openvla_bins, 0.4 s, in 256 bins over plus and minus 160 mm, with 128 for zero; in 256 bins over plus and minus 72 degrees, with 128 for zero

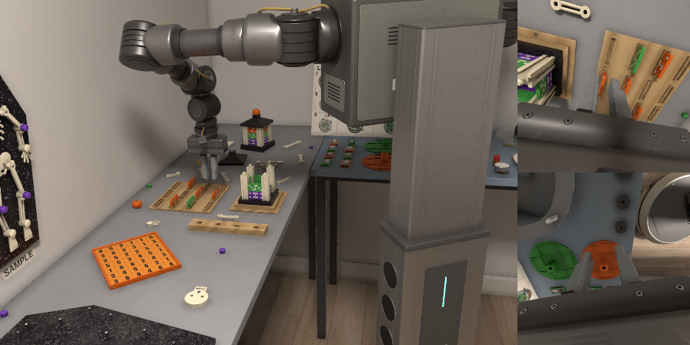R 572 -204 1705, 4 93 37, -4 37 -93, 34. L -145 7 1506, 5 93 37, -97 -5 25, 16. Base. Camera 655, -5 -93 -37

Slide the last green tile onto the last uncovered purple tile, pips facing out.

128 128 128 128 128 128 80 89 162 135 128 128 128 38 128 128 128
